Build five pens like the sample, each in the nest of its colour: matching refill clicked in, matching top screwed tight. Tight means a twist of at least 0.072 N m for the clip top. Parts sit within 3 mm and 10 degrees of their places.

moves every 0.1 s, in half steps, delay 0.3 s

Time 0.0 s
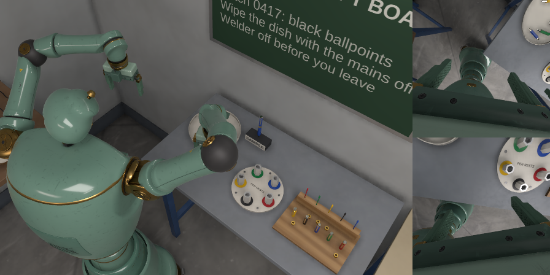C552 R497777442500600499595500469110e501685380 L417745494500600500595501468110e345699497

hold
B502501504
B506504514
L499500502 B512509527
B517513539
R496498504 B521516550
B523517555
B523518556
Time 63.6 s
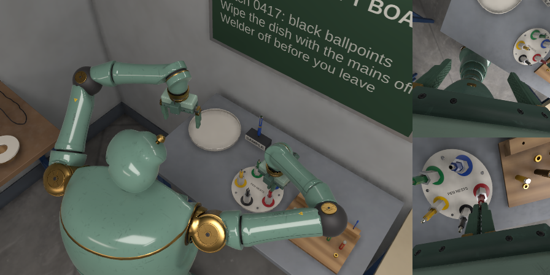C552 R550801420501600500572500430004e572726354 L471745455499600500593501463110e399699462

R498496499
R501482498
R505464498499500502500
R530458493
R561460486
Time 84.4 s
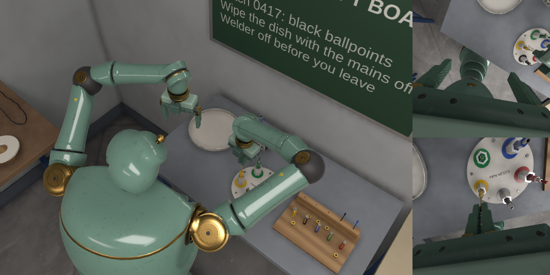C552 R525792442500600499572499430004e561711386 L471745455499600500593501463110e399699462

hold
R500510500
R501520498
R501526498
R500524500e504518506
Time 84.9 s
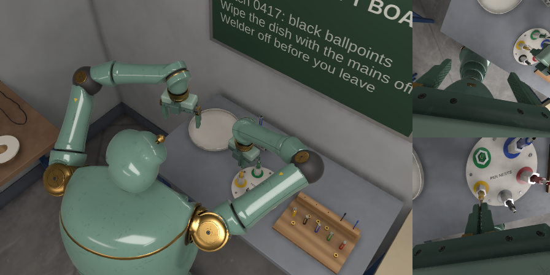C552 R525796442500600499572499430004e561713386 L471745455499600500593501463110e399699462

R500524500e504518506
R500522500e501514507
R501518498e503512504
Re500508504
R501512498
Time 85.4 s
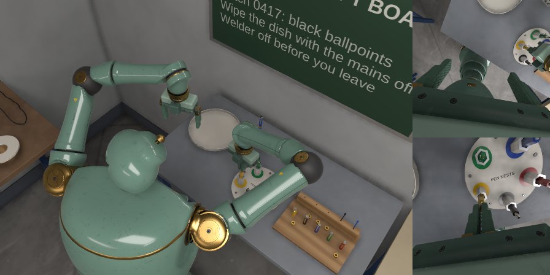C552 R525801442500600499572499430004e561716388 L471744455500600500593501463110e399699462

R501508498
R501506498
hold
hold
R500500500
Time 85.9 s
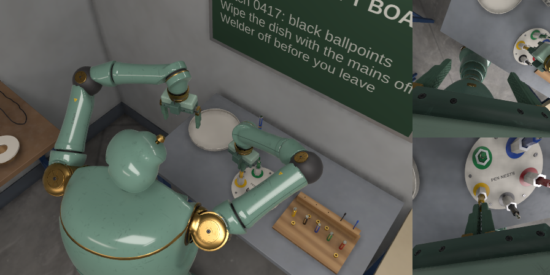C552 R525801442500600499572499430004e561716388 L471745455500600500593501463110e399699462

hold
hold
hold
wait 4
R500498500500500500516
hold
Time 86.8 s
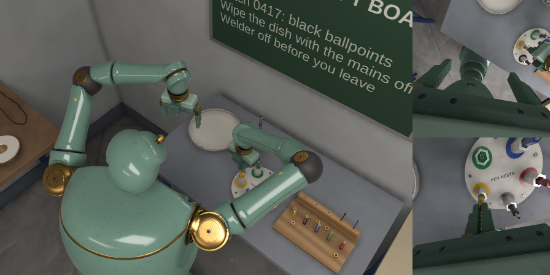C552 R525801442500600499572499430004e561716388 L471745455499600500593501463110e399699462

hold
R498500499
R499494497
R504476496
R516460490503500499500
R547460472
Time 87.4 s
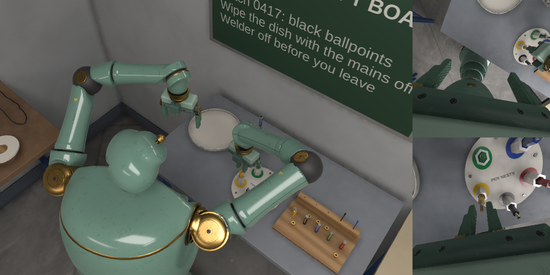C552 R525801442500600499572499430020e561716388 L471745455499600500593501463110e399699462

R576470455e537512416
R594482446
R599490444
R597494445
R597494443e520538411
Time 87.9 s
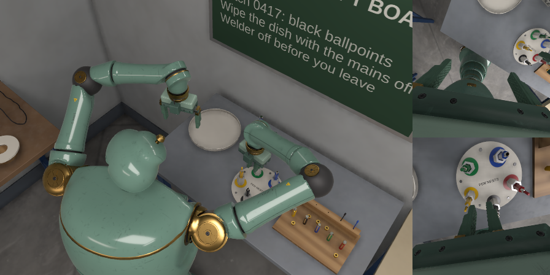C552 R536793436500600500572500430020e566714376 L471745455500600500593500463110e399699462

R600496443e515548416
R602498443
R600500443
R597500443
R597502443
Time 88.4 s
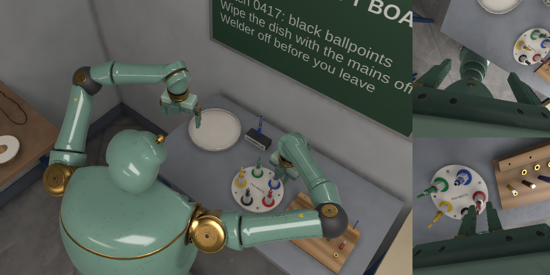C552 R562791421499600500572501430020e572724352 L471745455500600500593500463110e399699462

R600504443
R600504443
R597504443
R597504445
R590506449
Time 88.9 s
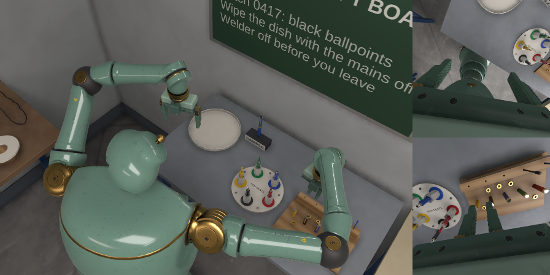C552 R588792406499600500572501430020e572735337 L471745455500600500593500463110e399699462

R574510459
R554510469
R529504483
R510500494
hold
